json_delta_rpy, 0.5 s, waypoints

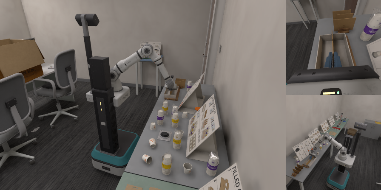R 371 -508 847, 79 7 -61, 9 -100 0, 6. Base. Camera -1352 -864 1606, 84 33 -43, 37 -93 -1

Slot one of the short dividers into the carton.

{"arm": {"position": {"x": 0.1, "y": 0.0, "z": 1.1}, "rotation": {"roll": 0.0, "pitch": -0.2, "yaw": 0.0}, "grip": 0.11}}
